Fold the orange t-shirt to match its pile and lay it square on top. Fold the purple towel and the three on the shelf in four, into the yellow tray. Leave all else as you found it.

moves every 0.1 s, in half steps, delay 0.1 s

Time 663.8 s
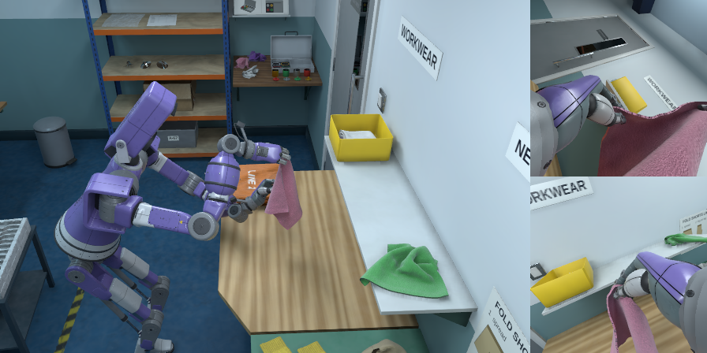C534 R519719612557556560580479444000t512544625i522552626m504554628r487547621e450752549 L517769636578453458470531410000t515460625i521448626m504450627r487453622e418799681

R487520475494490494500 L483498511522506509500
R487520475494488494500 L485496513524508509500
R485524473492488494500e480522453 L485494513524508509500
R485526473494488494500e476522449 L483494513524508509500
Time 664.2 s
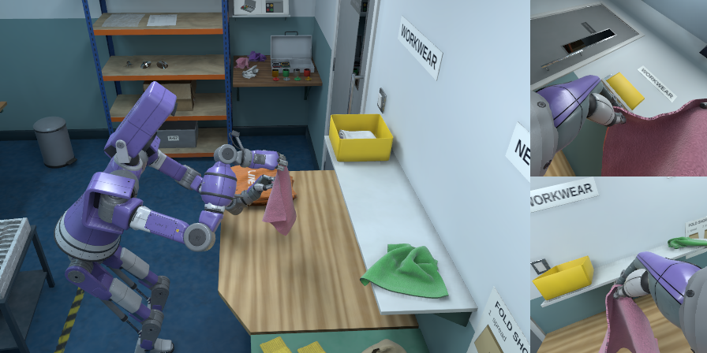C534 R516723607555556562583473451000t512544625i522552626m504554628r487547621e447758541 L514769639578466447463543418000t515460625i521448626m504450627r487453622e414797691

R485528473494488494500 L483494511526508511500
R485530473492488494500 L483494511526508511500
R483530475492486492500 L483494511526508511500
R483532475492486492500 L482494509528506511500
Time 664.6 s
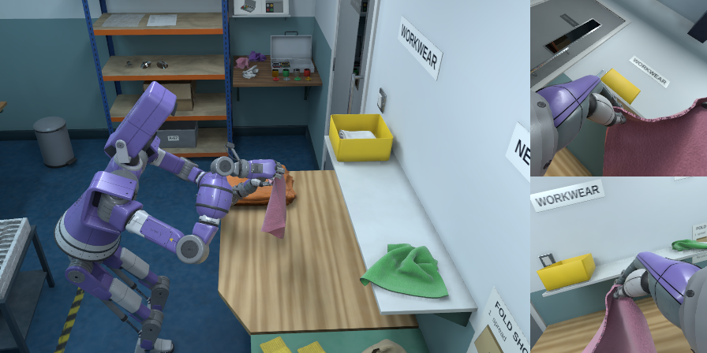C534 R513728602553556564585468459000t512544625i522552626m504554628r487547621e442762531 L511768640577480440456552427000t515460625i521448626m504450627r487453622e410793702

R485534475494486494500 L482494507528508511500
R485536477494488494500 L482494505526508511500e488458548
R485538477492488494500 L484494507526508511500
R485538477492488492500 L486494505526508511500
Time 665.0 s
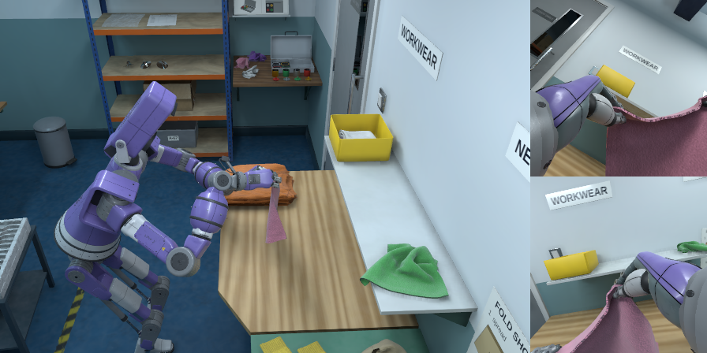C534 R509736597549557566587460470000t512544625i522552626m504554628r487547621e435768522 L506768642574501433447562442000t515460625i521448626m504450627r487453622e406786712

R485540479494486492500 L486494503526508511500
R485540481494486494500 L484494503526508509500
R485538483492488494500 L484494503524508509500
R485538485492488494500 L486496501524506511500
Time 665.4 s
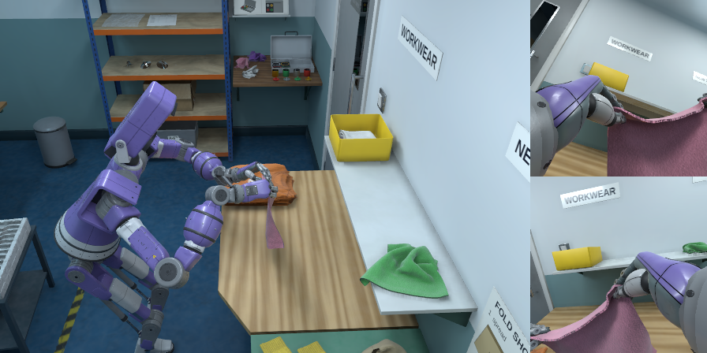C534 R507744593547558567587455478000t512544625i522552626m504554628r487547621e427772514 L504768643571517431440566455000t515460625i521448626m504450627r487453622e405777720

R487538485494488494500 L486496499524506511500
R487538485494490494500 L488496497524506509500
R487536487494490494500e467498473 L488496497522506509500
R486534489494490496500e469496473 L488496497520506509500
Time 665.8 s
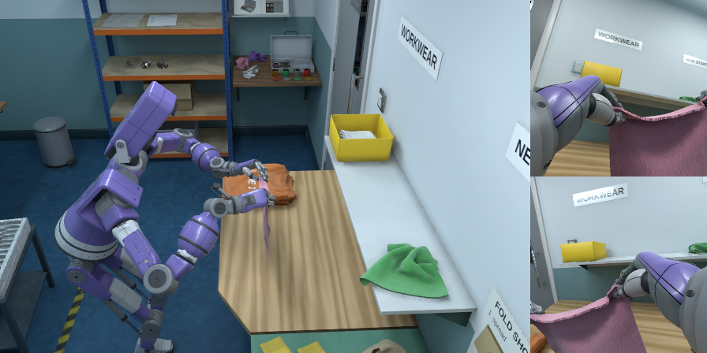C534 R503752589544559568586450489000t513544625i522552626m504554628r487547621e419774508 L500767643565535433433569471000t515460625i521448626m504450627r487453622e404768725

R488532491496490496500e473496479 L488498497518506509500
R490532492496492496500e475498481 L490498496518506509500
R492530492496492496500 L492498496518506507500e506456510
R490530494496492496500 L490498496516506507500e508450508
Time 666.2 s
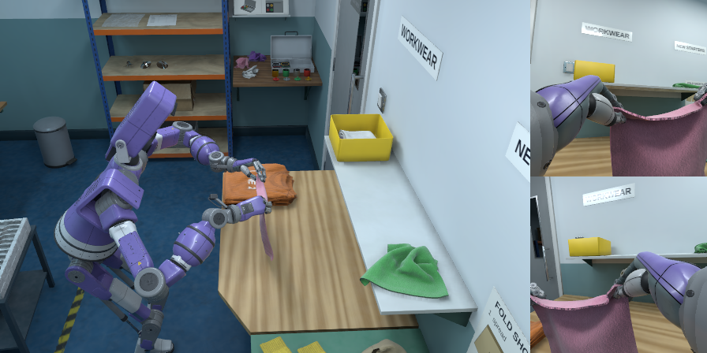C534 R501759588541560569584446496000t513544625i522552626m504554628r487547621e413773504 L497767642560548436428567483000t515460625i521448626m504450627r487453622e404760727

R490524494496492496500 L492496494514504507500e510438508
R490522494496494496500 L492496498512504507500e512432503
R494520494496494496500 L494498498512504505500e510436500
R494518498 L494500500510502504500e510442496
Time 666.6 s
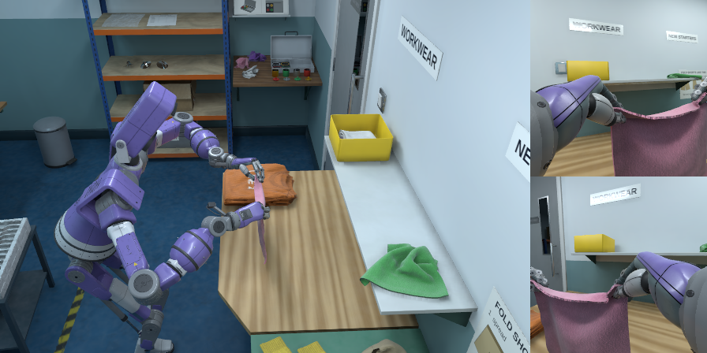C534 R499764586540560569583444501000t513544625i522552626m504554628r487547621e409772501 L496767641556556439425566491000t515460625i521448626m504450627r487453622e406748728

R496510498
hold
R500500500 L500500500502500502500
hold
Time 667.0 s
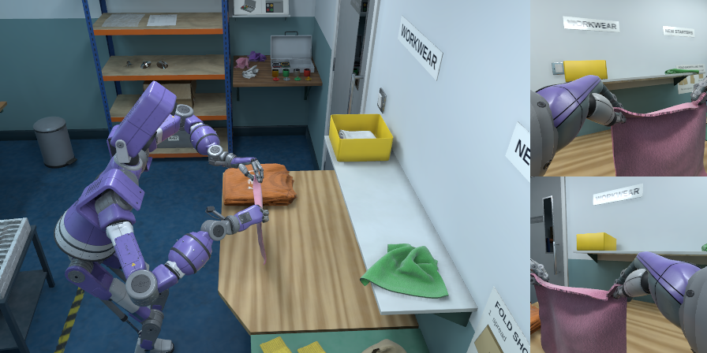C534 R498767586539561569582443504000t513544625i522552626m504554628r487547621e408772500 L495767641554560441424564495000t515460625i521448626m504450627r487453622e407741728

hold
hold
hold
hold
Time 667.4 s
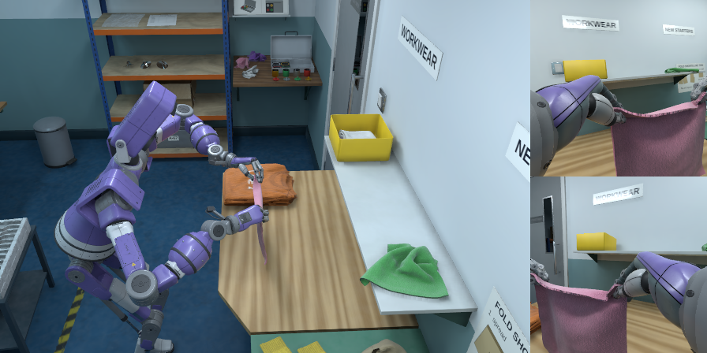C534 R498767586539561569582443504000t513544625i522552626m504554628r487547621e408772500 L495767641554561441423564496000t515460625i521448626m504450627r487453622e408740728

hold
hold
hold
hold
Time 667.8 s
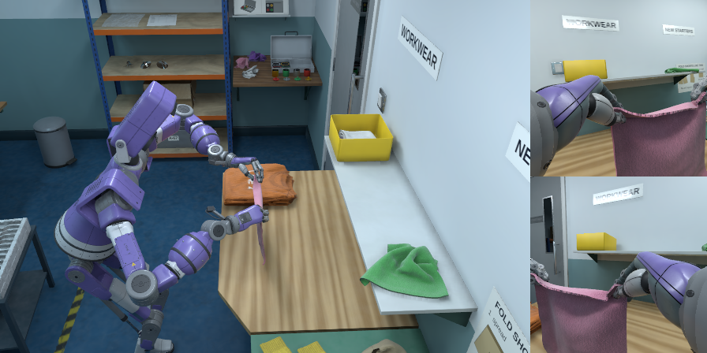C534 R498767586539561569582443504000t513544625i522552626m504554628r487547621e408772500 L495767641554561441423564496000t515460625i521448626m504450627r487453622e408740728

hold
hold
hold
hold
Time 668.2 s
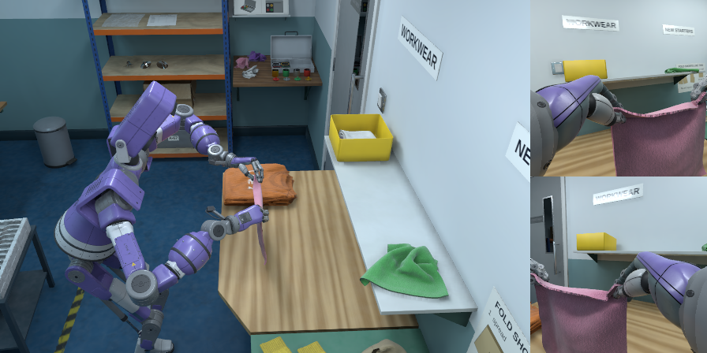C534 R498767586539561569582443504000t513544625i522552626m504554628r487547621e408772500 L495767641554561441423564496000t515460625i521448626m504450627r487453622e408740728

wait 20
R500502498500498500500 L500502500
R500506496502496500500 L500504498
R500508494504496500500 L500506498
R500510494506496500500 L500506498
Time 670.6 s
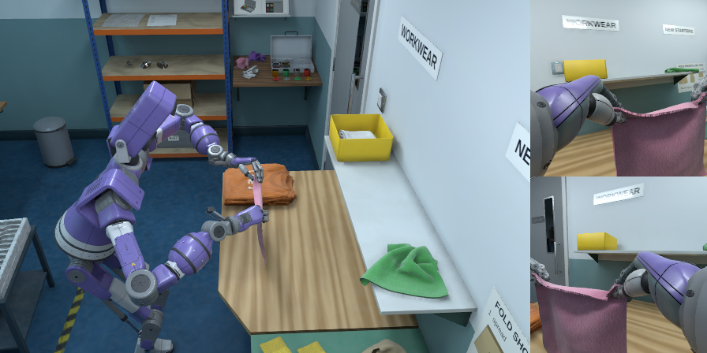C534 R498768585538560570582443504000t513544625i522552626m504554628r487547621e408771500 L495768641554561441423564496000t515459625i521448626m504450627r487453622e408741728

R500512494506496500500 L500506498
R500512494506496500500 L500506496
R502512494506496500500 L500508496500500502500
R502514494506496500500 L500508496
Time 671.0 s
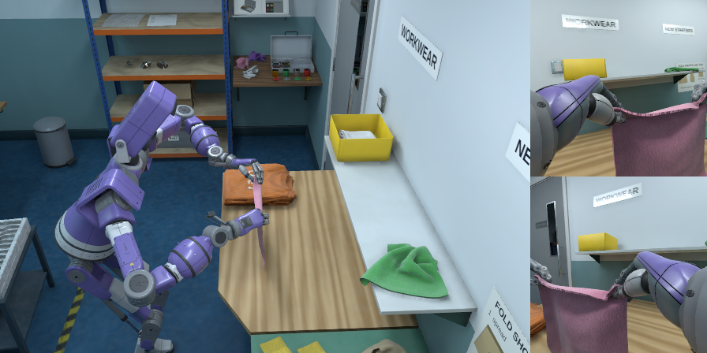C534 R498770584536557573582443504000t513544625i522552626m504554628r487547621e406771498 L495769640554561441423564496000t515459625i521448626m504450627r487453622e408741728

R500514494506494500500 L500510496
R500516494508494500500 L500510496
R500514494508494500500 L500510496500500502500
R500516494508494500500 L500510496
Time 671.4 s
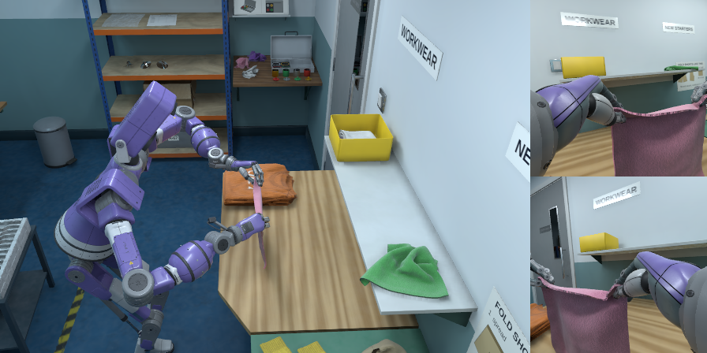C534 R498773583533554577582443504000t513544625i522552626m504554628r487547621e406769497 L495771640553561441423563496000t516459625i521448626m504450627r487453622e409742727

R502516496510494500500 L502512496
R502516494510494500500 L502512498500500502500
R502516496510492500500 L500512498
R502518494510492500500 L500514498
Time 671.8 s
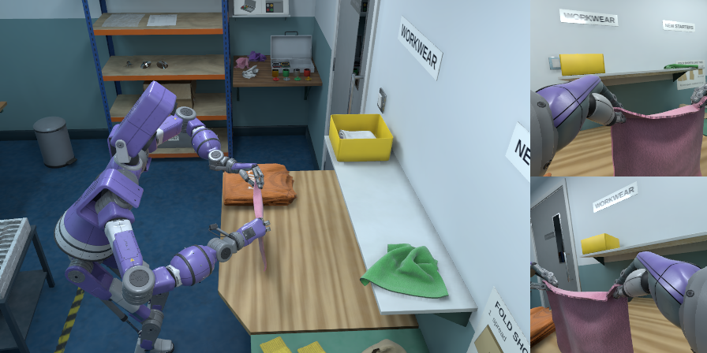C534 R498776583530548582582443504000t513544625i522552626m504553628r487547621e407764496 L495773639552562441422562496000t516459625i521448626m504450627r487453622e410743727

R502518496 L502514500500500502500
R506518498504496502500 L506514500500500504500
R514518501504498504500 L514514501500500504500
R524516503502498506500 L524516501500500504500
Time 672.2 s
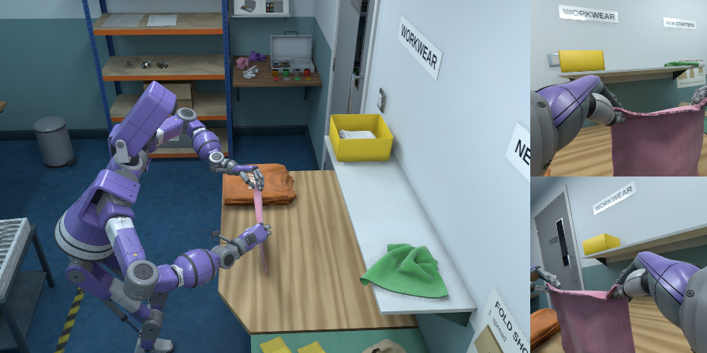C534 R499779582526544586582443504000t513544625i522552626m504554628r487547621e410758496 L496776639551562441421561496000t516459625i521448626m504450627r487453622e411744726

R532518503 L534518503500500506500
R536516502498500504500 L536518504500502506500
R536518502500502506500 L536518502500500506500
R536516502500502506500 L534518501500500506500e525492483
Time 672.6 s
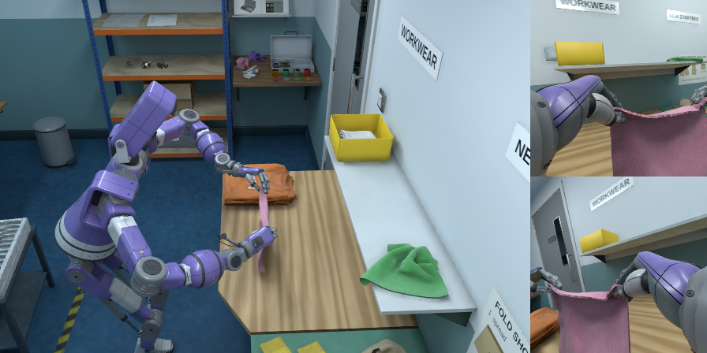C534 R505783582524545586584446505000t513544625i522552626m504554628r487547621e415758499 L502780639549564441419558496000t516459625i521448626m504450627r487453622e415745724

R534518501500500506500 L534518501500500506500e527486481
R536520502500500506500 L536518504500500504500e527486479
R536520502500500504500 L536520504500500504500e525490479
R534522501498500504500 L536520502502500506500
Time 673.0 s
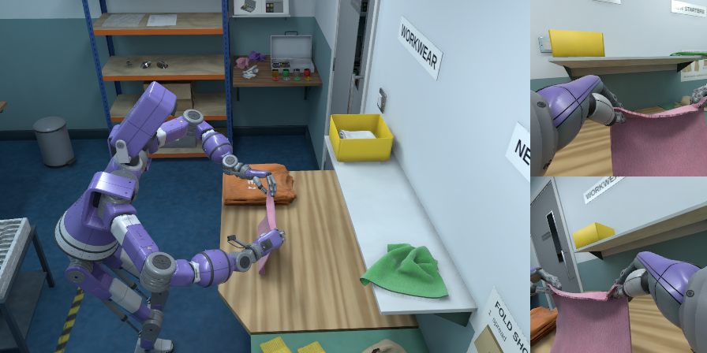C534 R512787583522545586586450504000t513544625i522552626m504554628r487547621e422757503 L509784639546566440416555496000t516459625i521448626m504450627r487453622e420743720

R534524501498500506500 L534522501502498506500
R534524501500502506500 L532524503500498506500e523502479
R530526501500502504500 L530526503e521508481
R530528501500500504500 L530526501500500504500
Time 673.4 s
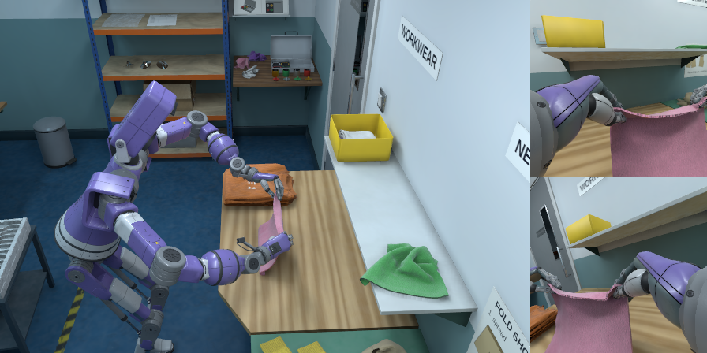C534 R519792583520547586588453505000t513544625i522552626m504554628r487547621e428756508 L516789640544568441414551496000t516459625i521448626m504450627r487453622e425743716

R530530501500500504500 L530532501500500504500
R528530501500500504500 L528530501500500504500
R524534501 L526534503
R522530501500502504500 L522530501500500502500
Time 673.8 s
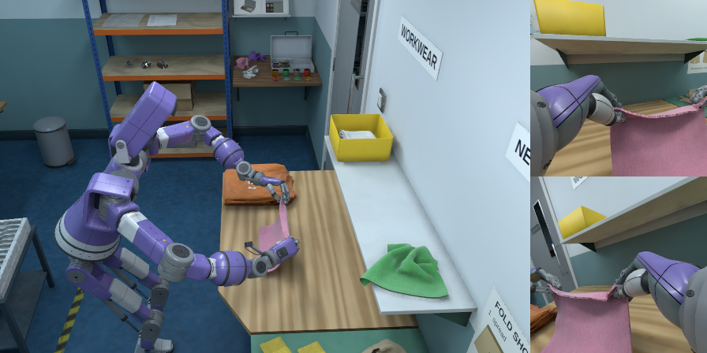C534 R525798583519547586589456505000t513544625i522552626m504554628r487547621e433758515 L522795640541569440413549496000t516459625i521448626m504450627r487453622e428747712

R518530501 L518530501500500504500
R514528501 L514524501
R512526501498500502500 L510524502
R510524500 L510524502
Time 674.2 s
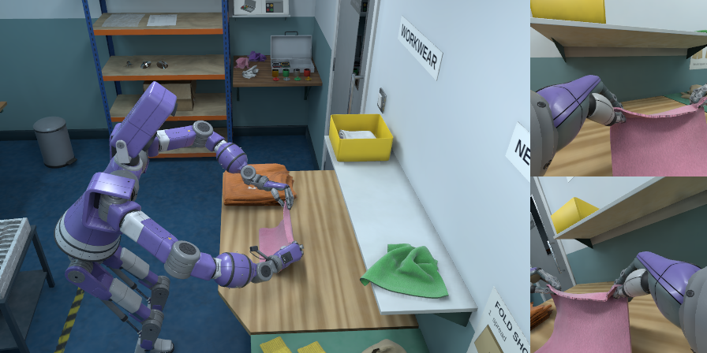C534 R529804584519548586590457504000t513544625i522552626m504554628r487547621e437761520 L526801640540570440412547496000t516459625i521448626m504450627r487453622e430752709

R508522500500500500500 L508524500
R506524500 L506524500
R506520500 L506520500
R504518500 L504518502
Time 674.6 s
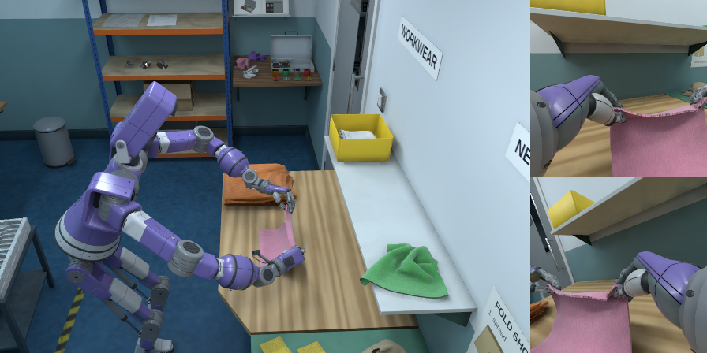C534 R531809584518548586591458505000t513544625i522552626m504554628r487547621e438764525 L528806640540570440412547496000t516459625i521448626m504450627r487453622e430758707

R502516500 L502516500
R502516500 L502516500
R502514498 L502514500
R502512500 L500512500
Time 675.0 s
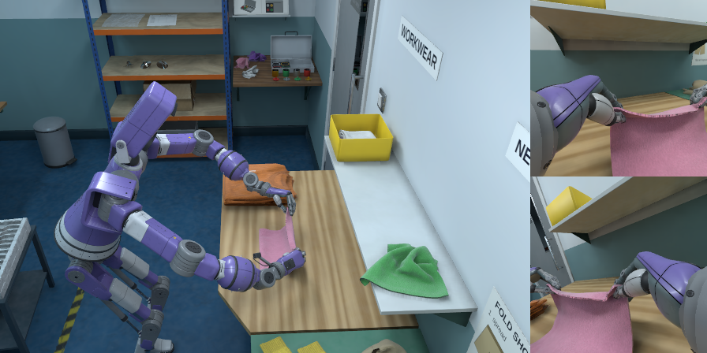C534 R532813584518548586591458504000t513544625i522552626m504554628r487547621e439767527 L529809640540570440412547496000t516459625i521448626m504450627r487453622e430762706

hold
L500502500
hold
hold
hold
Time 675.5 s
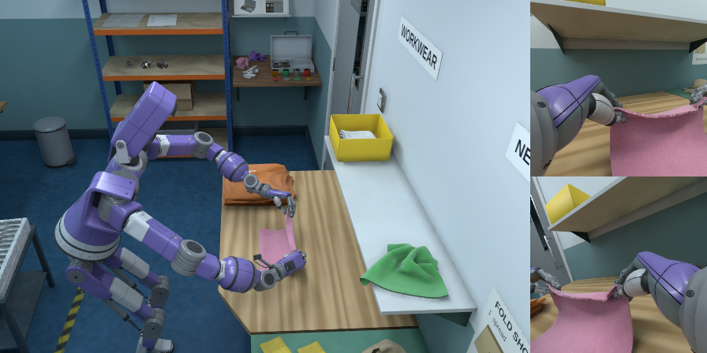C534 R532814584518548586590458504000t513544625i522552626m504554628r487547621e439768529 L529811640540570440412547496000t516459625i521448626m504450627r487453622e430764705

hold
B501500500
B509500500
B524500500
B539500500
R508508500 B551500500
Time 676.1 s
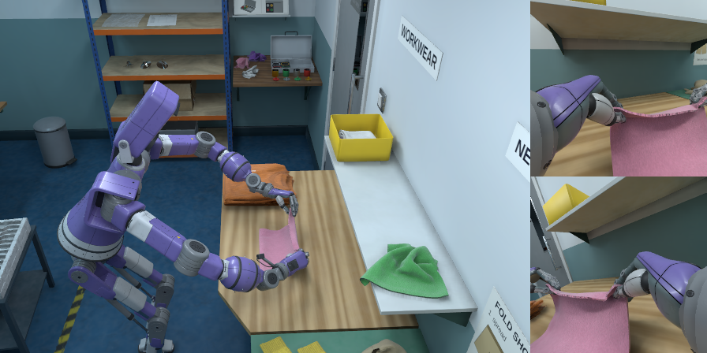C534 R535813584519548586590457504000t513544625i522552626m504554628r487547621e443768529 L531810640540569440412547496000t516459625i521448626m504450627r487453622e433764705

B556500499
B554500499
B545501500
B530501500
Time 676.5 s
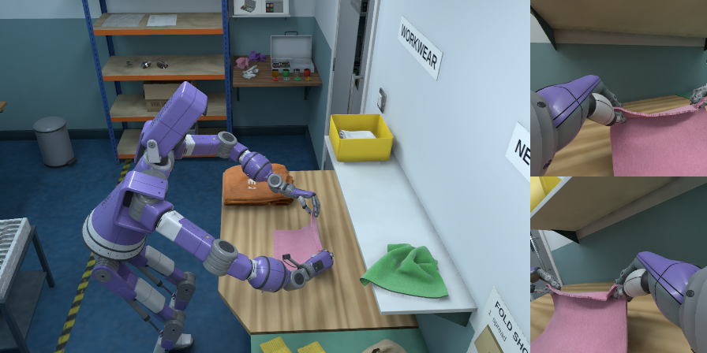C534 R561815585518548586591458504000t513544625i522552626m504554628r487547621e465768530 L558811641540570440412547496000t516459625i521448626m504450627r487453622e456764706

B514500500
hold
hold
hold
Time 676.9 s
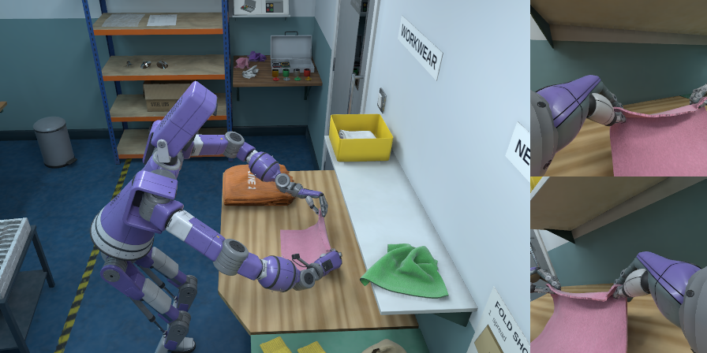C534 R566814585518548586591458504000t513544625i522552626m504554628r487547621e473768530 L563811641540570440412547496000t516459625i521448626m504450627r487453622e464764707

hold
hold
hold
hold
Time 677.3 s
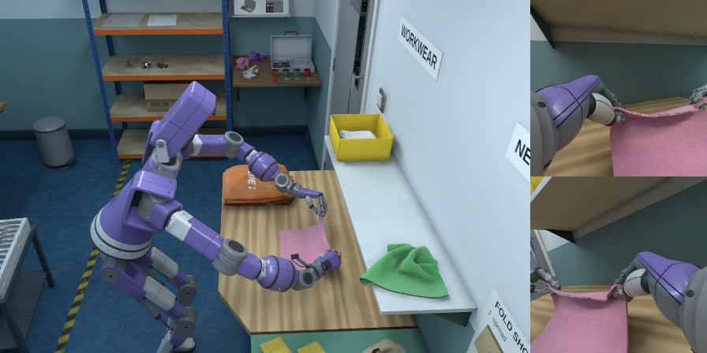C534 R565814585518548586591458504000t513544625i522552626m504554628r487547621e473768530 L562811642540570440412547496000t516459625i521448626m504450627r487453622e463764707

hold
hold
R494500500 L496500500
R488500499498500498500 L490500500502500500500
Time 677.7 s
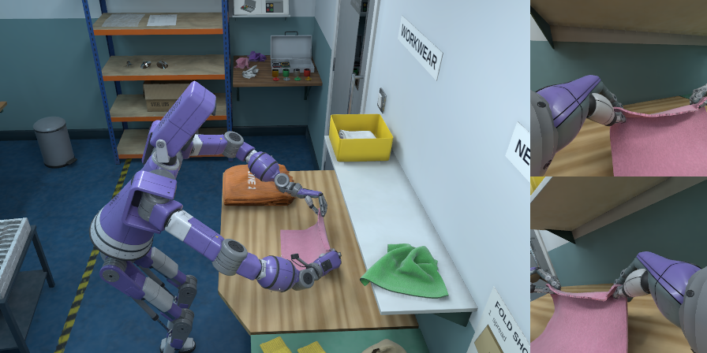C534 R565814585518548586591458504000t513544625i522552626m504554628r487547621e473768530 L562811642540570440412547496000t516459625i521448626m504450627r487453622e463764707

R484500499 L486500499504498498500
R482500499498502496500 L482502499
R480502499498502496500 L482502501502498498500
R478502501498500496500 L480504501504498498500
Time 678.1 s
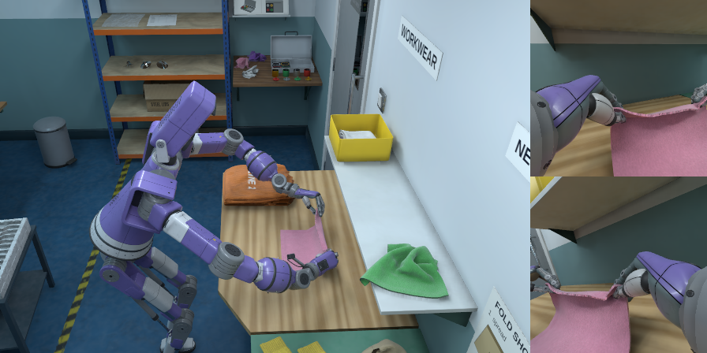C534 R562814585520549585590456504000t513544625i522552626m504554628r487547621e471768526 L559811641541570442412548496000t516459625i521448626m504450627r487453622e463761708

R476504501498500496500 L478504501504498498500
R474504499498502496500 L476504501504498498500
R472504501496502496500 L474504499504498498500
R470504501496502494500 L474506501506498498500
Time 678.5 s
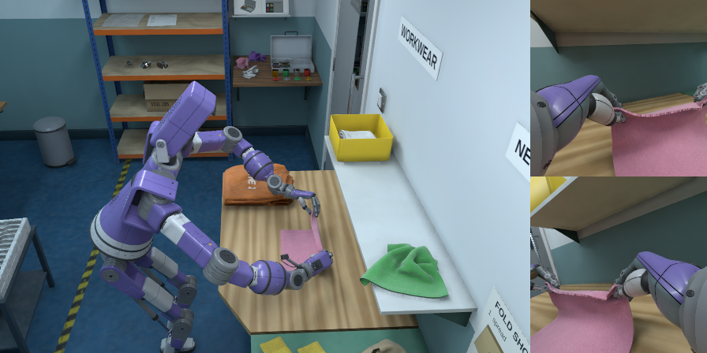C534 R558815585522549584588454504000t513544625i522552626m504554628r487547621e467769521 L555812642543571444413549496000t516459625i521448626m504450627r487453622e462759711

R468504501496502492500 L472508503506496498500
R468508501496502492500 L470508501508496496500
R468510501496502492500 L468510501508496496500
R468510501498500490500 L468512503508496496500
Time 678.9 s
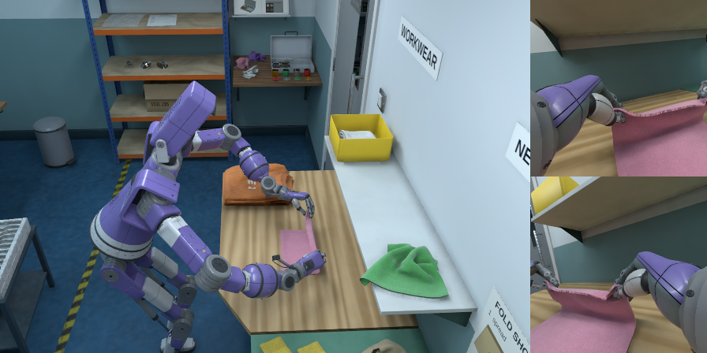C534 R551817585527551582586449504000t513544625i522552626m504554628r487547621e461772516 L549814642546573449414552496000t516459625i521448626m504450627r487453622e460758713

R468512503498502490500 L468514503508496496500
R468514501496502490500 L468516501508494496500
R470516501496502492500 L470518501508494496500
R472516501496502492500 L470520501508494494500
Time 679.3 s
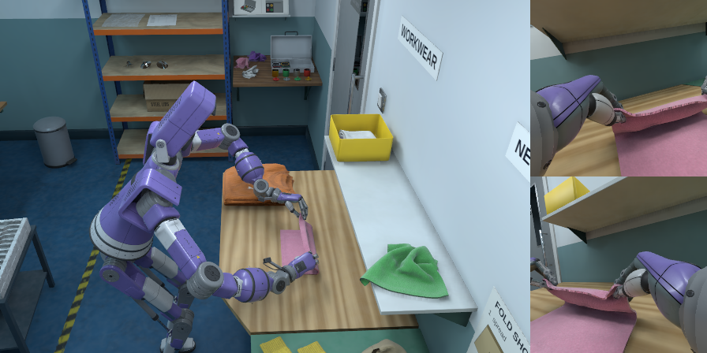C534 R545819586531551580582444504000t513544625i522552626m504554628r487547621e454777513 L543816642550574455416554496000t516459625i521448626m504450627r487453622e459758715

R472520501496502492500 L472522501508496494500
R472522501496502492500 L472526501508496496500
R476520499498504492500 L478524501508494496500
R478520499498504492500 L480524499508494496500
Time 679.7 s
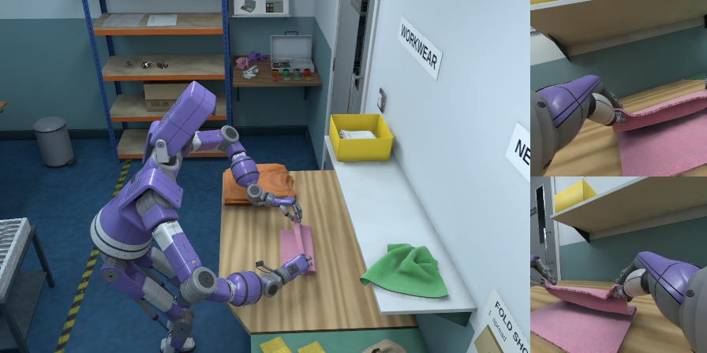C534 R539823586536551578579438504000t513544625i522552626m504554628r487547621e449781512 L536822643554575462418557496000t516459625i521448626m504450627r487453622e457761715

R482516499496502494500e488510499 L484520499506496496500
R486516499496502496500e492506498 L486520501506496498500
R490514500 L488518501506496498500
R490514500498502498500 L488518499
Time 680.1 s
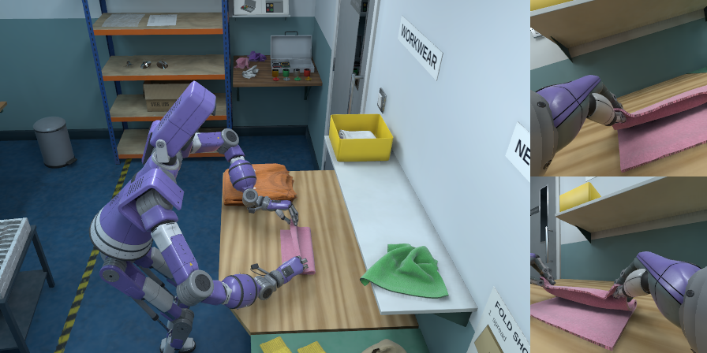C534 R535827586539551577576436504000t513544625i522552626m504554628r487547621e446784512 L533826643557575467419559496000t516459625i521448626m504450627r487453622e457764714

R492510498498502498500 L492514500504498500500
R492512500496502500500 L494512500504498500500e504502492
R494510500498502500500 L494512502504496498500e504502492
R494508500498502498500 L496510502
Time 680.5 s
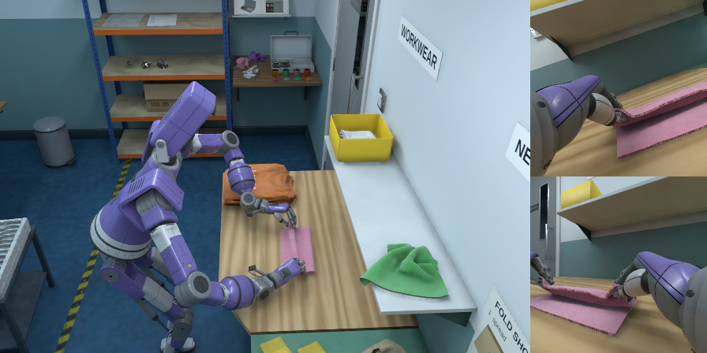C534 R534829586541552575576435504000t513544625i522552626m504554628r487547621e444786512 L532829643558576470420560496000t516459625i521448626m504450627r487453622e457765713

R496508500 L496510502502498500500
R498504500 L498506500
L498504500502500500500
hold
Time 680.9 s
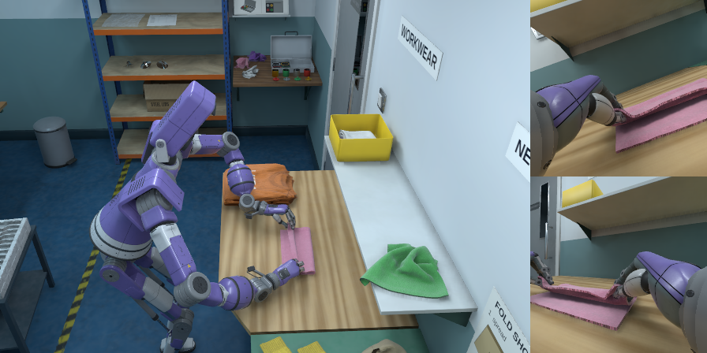C534 R533831586542552575575434504000t513544625i522552626m504554628r487547621e443787512 L531831643558576471420560496000t516459625i521448626m504450627r487453622e458766712

R500500498
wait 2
R494500498498502498500 L496500502
R486500495498502496500 L490500502500498498500
R480502495500500496500 L484502501
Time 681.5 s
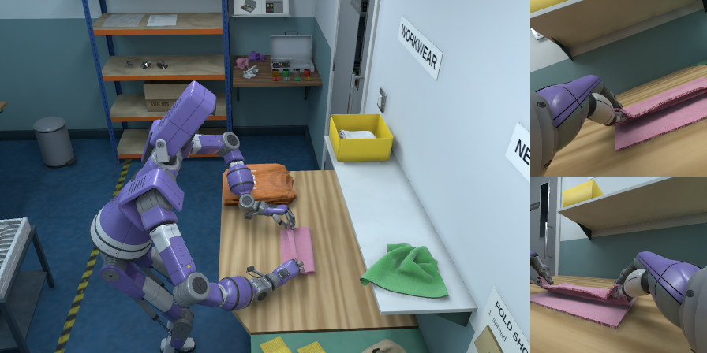C534 R532831586543552574575434504000t513544625i522552626m504554628r487547621e443787512 L530831643559576472420560496000t516459625i521448626m504450627r487453622e458767712

R484500495500500496500 L486500501500500498500
R490500498
R496500498500500498500 L498500504
hold
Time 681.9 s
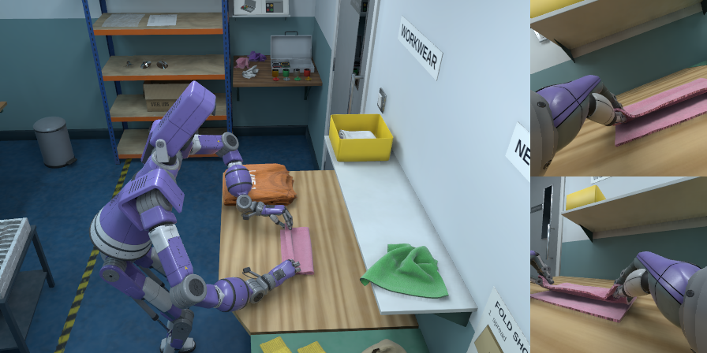C534 R529831586544551574573432504000t513544625i522552626m504554628r487547621e440788511 L528831643560575472421561496000t516459625i521448626m504450627r487453622e457767712

hold
L500500502
R500498498t508543476i497476488m501483491r500501501 Lt505458476i497525487m501515491r500499500
Rt506526488i498488494m501492494r500507501 L500498502t503474487i499511495m500505495r500492501
R502496498t503497498i499506498m499507497r499514501 Lt500501497i499494498m500487500r499486501
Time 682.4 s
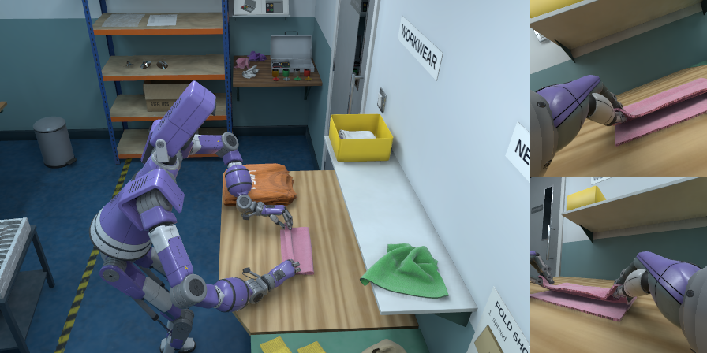C534 R529831586544551574573432503000t513544625i522552626m505554628r487548622e440788511 L528831643560575472421561496000t516459625i522448626m504449627r487453622e457767712

R502496498t503486499i499517500m499516499r500516500 L502496502t499516499i499484500m500485499r499480500
R502494498500500502500t503478499i499517499m500515498r501511500 L502496502t499519500i499482500m501485499r501484500
Rt501479500i500513500m500510499r501510499 Lt499517501i500488500m500490499r501491499
R500496500t499490500i500504500m500502499 L500496498t500506500i500497499m500495499
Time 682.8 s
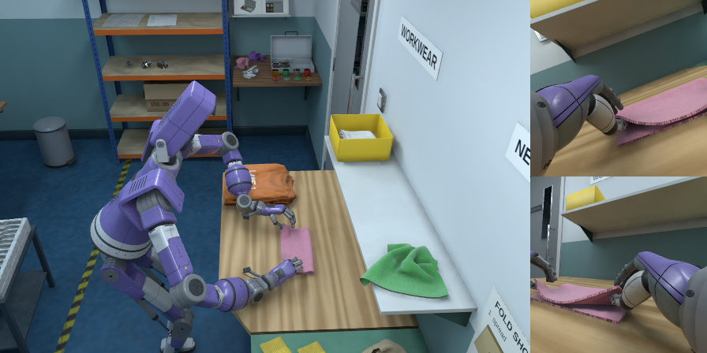C534 R530830585544551574574432504025t516529624i521569625m504569625r487564622e440788511 L528830643560575472421561496026t515473624i521431626m504433626r487432622e456767713

R500496500t499499500i500499500 L502496500500500502500
R502496500i500498500 L502496500t500499500
R502496500 L502496500i500501500
R502496500500500502500 L500496500m500501500
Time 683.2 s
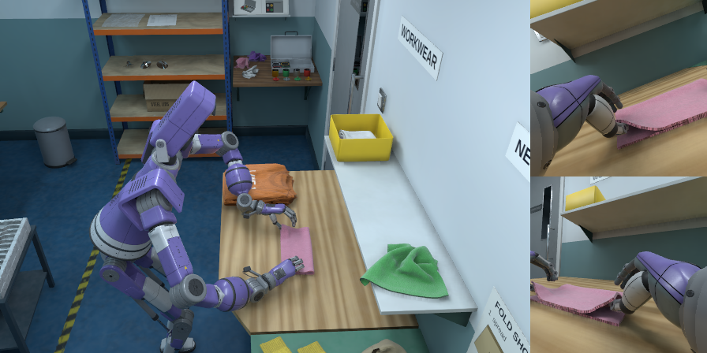C534 R530830585543551574574433504031t515524624i521570625m504570625r488570621e440787511 L528830643559576472420560496031t515476624i521430625m504430625r487431622e457766713

R500496500 L500496500
R500496500
L502498500
hold
